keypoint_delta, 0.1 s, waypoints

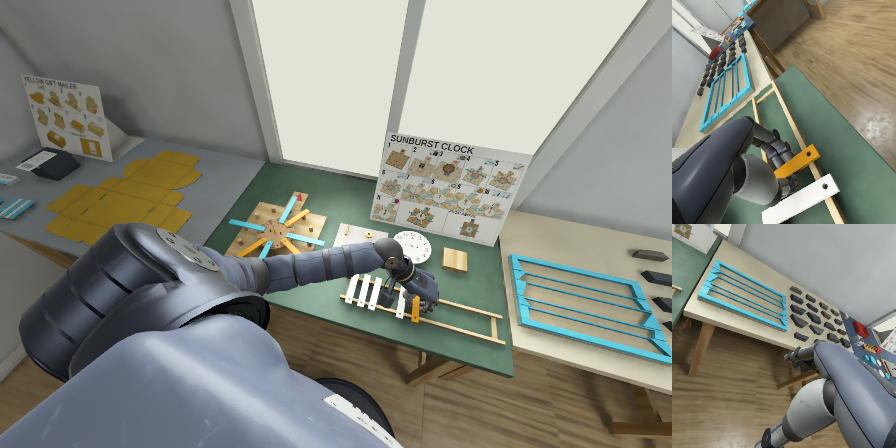R 563 463 -145, 0 100 0, 63 0 78, 96, tips 15 -12 123, 21 106 124, 4 106 125, -13 107 122, -28 104 102. L 221 680 255, 5 100 -2, -95 5 30, 14, tips 15 -33 124, 24 -62 126, 6 -61 125, -10 -42 56, -22 -42 51. Base. Head 39 52. Camera 704, 0 78 62, 100 0 0

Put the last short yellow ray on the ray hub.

R499500499503501501501499503t500500500i500500500m500500500r500500500l500500500 L470451520514500496488501504t501490497i500504499m501503499r500500500l501501500 B500500500
